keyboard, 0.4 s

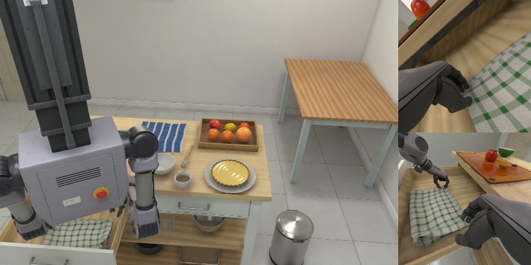R -387 1329 1161, -24 89 -38, -71 10 69, 36, tips 15 22 124, 23 72 126, 5 72 125, -11 40 66, -27 38 60. L -731 1452 1177, 0 100 -1, -2 -1 -100, 18, tips 15 -32 124, 22 -66 125, 5 -65 125, -11 -40 63, -27 -38 57. Base. Camera 1452, 1 58 81, 100 -2 0

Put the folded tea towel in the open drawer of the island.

L> r5 w1 z2 ring 0 0 1 little 0 -1 1
